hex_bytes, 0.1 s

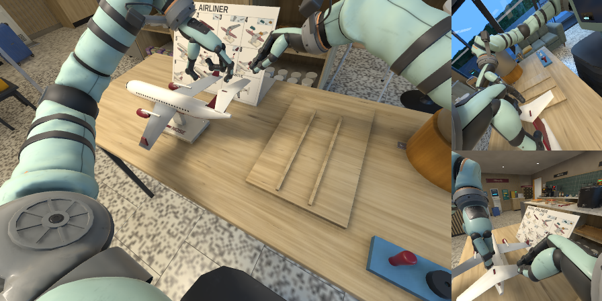R 41 224 400, -74 67 -11, -15 0 99, 0, tips 11 34 104, 18 40 105, 3 41 105. L -58 232 381, -6 99 -13, -97 -3 25, 39, tips 12 -4 96, 13 -75 97, 5 -36 62. Base. Head 32 42. Camera 471, -9 79 61, 99 11 0

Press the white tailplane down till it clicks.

800800800800800800FFF80080080080080080080080080080784F7D580080080084B800800800800800800800800800800800800800800
